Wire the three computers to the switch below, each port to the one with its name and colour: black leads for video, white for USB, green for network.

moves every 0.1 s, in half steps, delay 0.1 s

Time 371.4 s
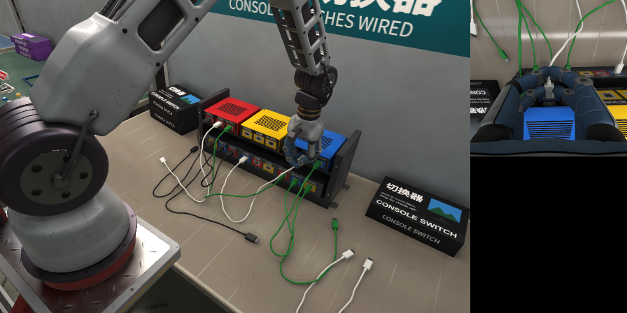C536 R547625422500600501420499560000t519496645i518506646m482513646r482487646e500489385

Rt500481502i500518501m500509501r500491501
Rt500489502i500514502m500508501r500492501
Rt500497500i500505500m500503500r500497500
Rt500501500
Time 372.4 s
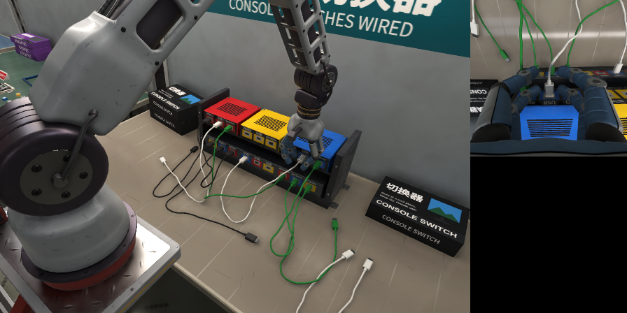C536 R546623421500600502420499560029t519477647i518523646m482523647r482477647e499488384

R460466455500516500500
R458490458500526500500
R460520469499532502500
R464534474499534502500
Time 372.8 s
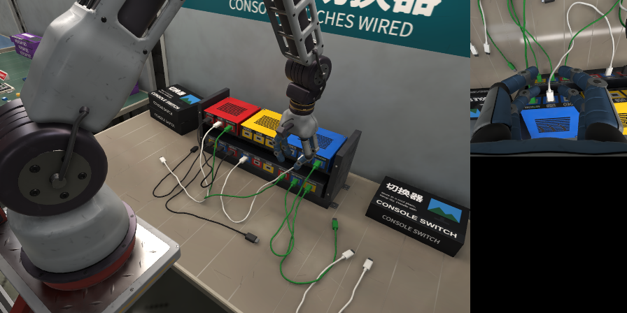C536 R539617413501600502427499568030t519477647i518523646m482523647r482477647e493479378

R464534474500536500500
R464534474500536500500
R464534474499536502500
R464534474499536502500
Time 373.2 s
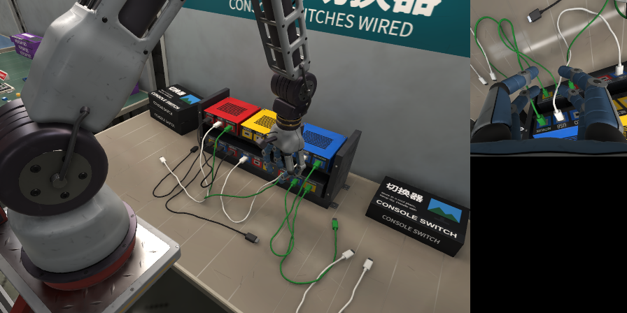C536 R532624408501600502445499584030t519477647i518523646m482523647r482477647e493480379

R463534473499536502500
R463534473500536500500
R464534474500536500500
R464534474499536502500
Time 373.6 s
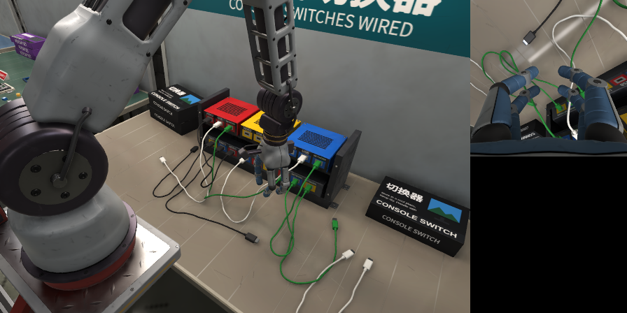C536 R523632401501600501473499596030t519477647i518523646m482524647r482477647e495482380

R465534473499536502500
R465534473500536500500
R464532474500536500500
R463534473500536500500
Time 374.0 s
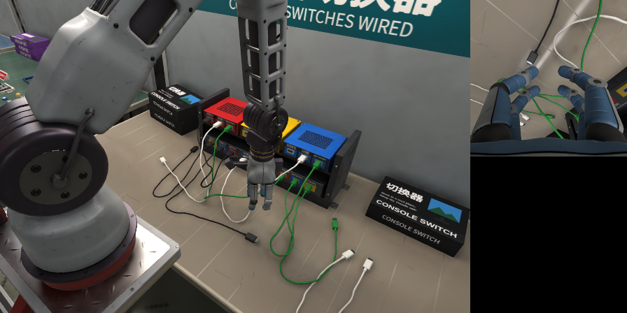C536 R515640396500600501501499600030t519477647i518523646m482524647r482477647e497485382

R464536474500536500500
R469550477499532502500
R476564482499524502500
R487560491500514500500
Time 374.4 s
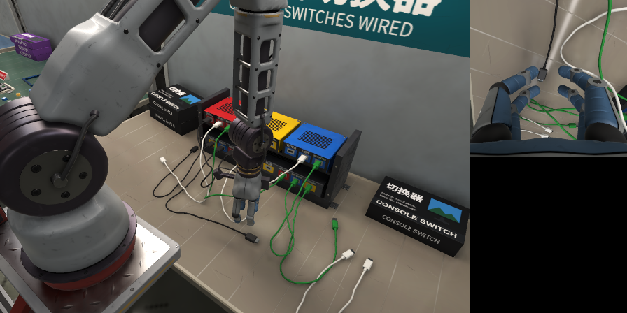C536 R507649390500600500527500596030t519477647i518523646m482524647r482477647e501492386

R495544497
R500522500
hold
R500500500
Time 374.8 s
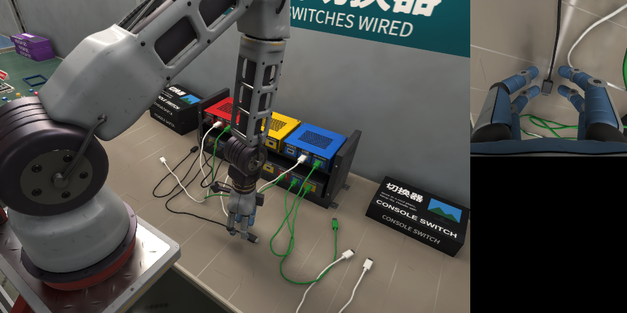C536 R505658389500600500533500594030t519477647i518523646m482524647r482477647e506501390

hold
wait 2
R501512498500502500500
R505524496
R505528496500504500500
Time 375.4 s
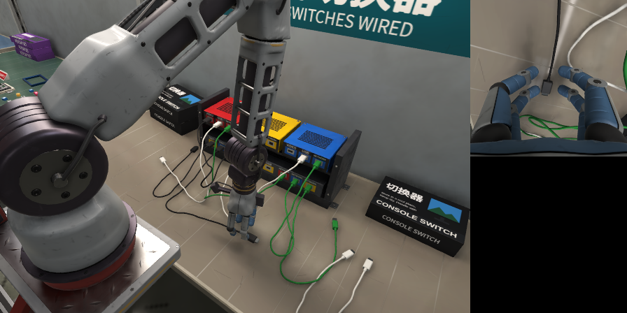C536 R505659389500600500533500594030t519477647i518523646m482524647r482477647e507502391

R502526497
R503516499500502500500
hold
hold
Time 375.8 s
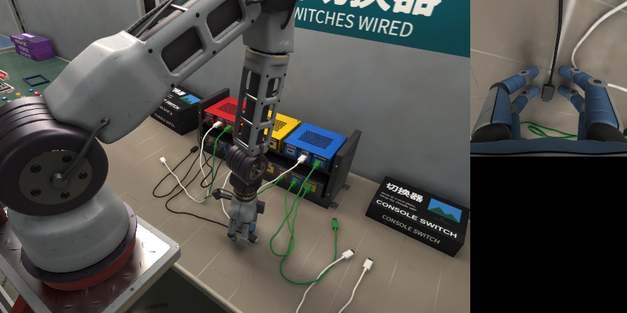C536 R506664388500600500535500594031t519477647i518523646m482524646r482477646e510507391

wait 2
R500504500t500503500i500497500m500497500r500503500
Rt500505500i500496500m500495500r500504500
hold
Rt500505500i500496500m500495500r500504500
Rt500505500i500496500m500496500r500504500
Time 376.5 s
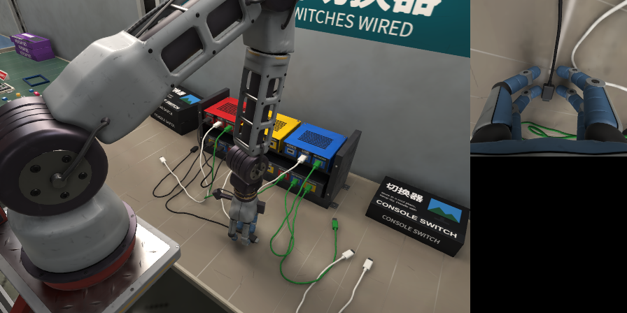C536 R506664388500600500535500593024t519480647i518520646m482520646r482480646e510507391

Rt500505500i500496500m500496500r500504500
Rt500505500i500496500m500495500r500505500
Rt500505500i500496500m500501500r500499500
R500504500t500505500i500496500m500501500
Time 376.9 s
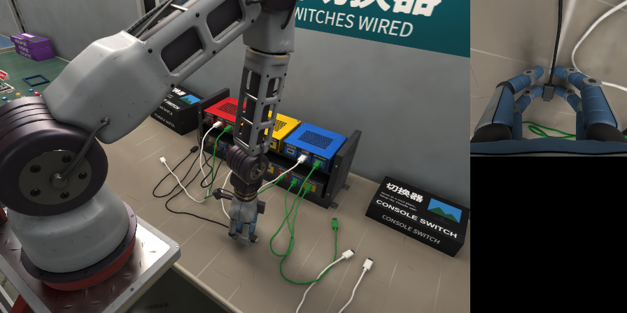C536 R506664388500600500535500594014t519486647i518515646m482517647r482482647e510507391

Rt500505500i500496500
Rt500505500i500496500
Rt500506500i500496500
Rt500506500i500495500
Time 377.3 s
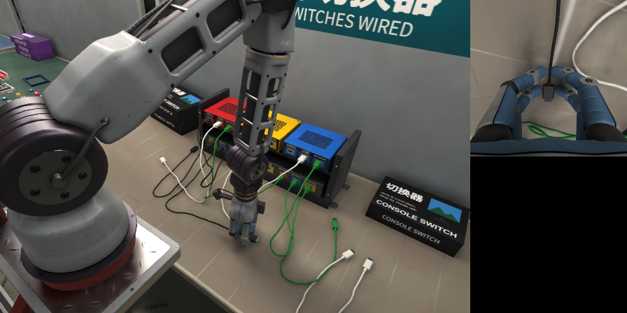C536 R506664388500600500535501594004t519491647i518511646m482518647r482481647e510507391

Rt500506500i500495500
Rt500506500i500495500
Rt500507499i500494500
Ri500493499
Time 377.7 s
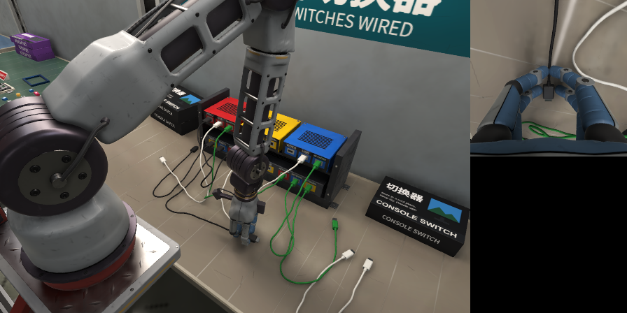C536 R506664388499600499535501594000t519494648i518509648m482518647r482481647e510507391

Rt500504498i500496498m500499500r500501500
Rt500520489i500474485m500476490r500524490
Rt500534476i500456465m500457473r500543473
Rt500543464i500447447m500448457r500552457
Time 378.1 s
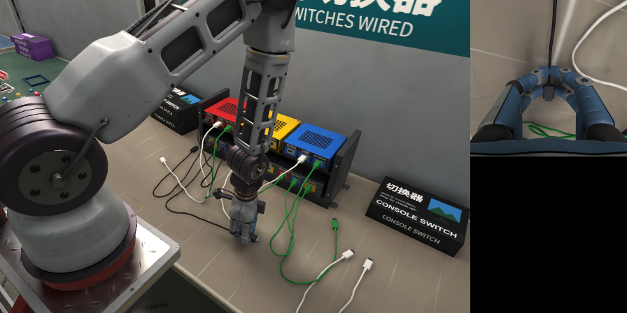C536 R506664388499600500535501594000t518495648i518508648m482516646r482484646e510507391

Rt500542465i500448448r500551458
Ri500449450r500550459
Rm500451459
R500488500501498498500i500449450
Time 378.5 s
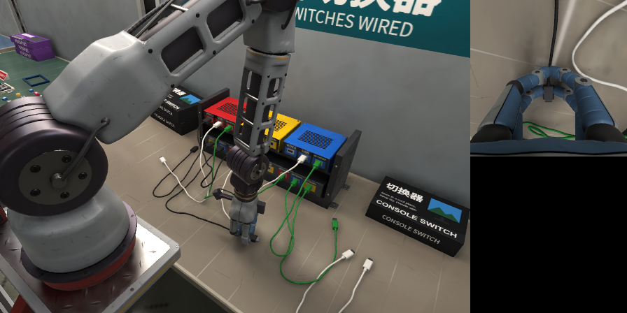C536 R506664388500600500535500593000t518497647i518506646m482514645r482485645e510507391

R500468500501494498500
R499438502500488500500
R502414504500482500500
R508408510500474500500
